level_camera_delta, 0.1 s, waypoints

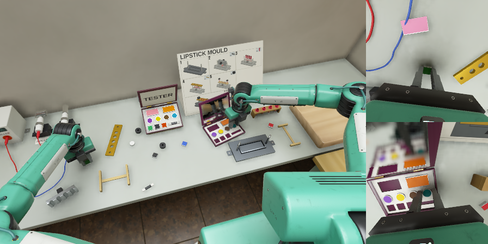R 240 865 645, 0 100 0, 89 0 46, 27. L -412 867 453, -1 100 0, 85 1 53, 21. Base. Camera 886, 0 80 61, 100 0 0

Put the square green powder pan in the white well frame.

R500480490500500500513 L510480500500501499496 B500500500
